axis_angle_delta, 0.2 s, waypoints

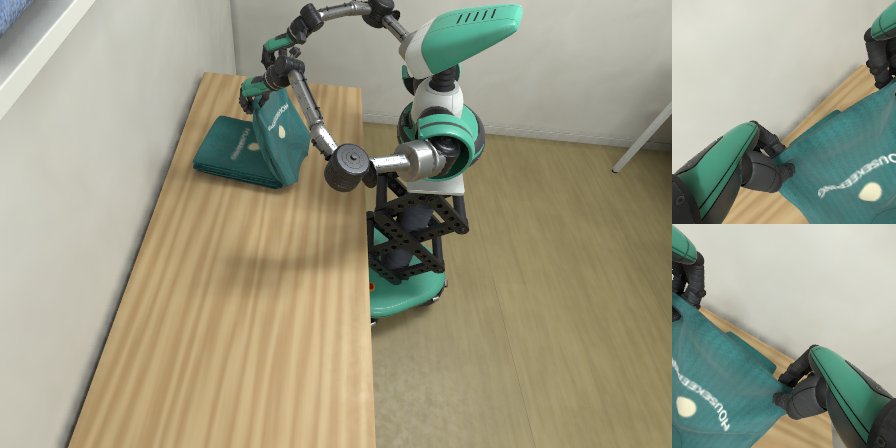R 572 -141 312, 6 9 -99, 100 1 6, 3, tips 15 35 125, 20 52 126, 4 52 124, -12 47 122, -28 49 109. L 589 55 313, 5 -10 -99, -98 18 -7, 2, tips 18 -41 123, 19 -59 126, 4 -57 124, -12 -53 121, -28 -54 109. Base. Camera 335 1116 1134, -3 -62 -79, -99 -9 11

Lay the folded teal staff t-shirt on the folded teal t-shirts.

right position: 1.1 -0.4 -0.3; rotation: -0.53 0.42 0.74 0.8; gripper: 0.0; thumb: 0.3 3.0 -1.3; index: 0.0 -1.9 -0.8; middle: 0.1 -0.6 -0.3; ring: 0.0 -0.3 -0.1; little: 0.0 0.0 0.0
left position: 0.9 -0.4 -0.4; rotation: -0.54 0.45 0.71 0.7; gripper: 0.0; thumb: 0.0 -2.5 -1.2; index: 0.0 1.7 -0.7; middle: 0.0 0.4 -0.2; ring: 0.0 0.1 0.0; little: 0.0 0.0 0.0
base: 0.0 0.0 0.0
